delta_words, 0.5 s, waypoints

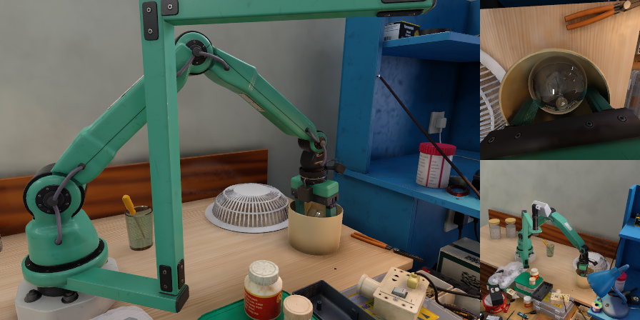R 195 338 716, 10 99 4, 64 -3 -77, 78. Camera 396, 0 23 97, 100 0 0

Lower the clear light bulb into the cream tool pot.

R left 8 up 84 near 3 tipaway 1 tipright 3
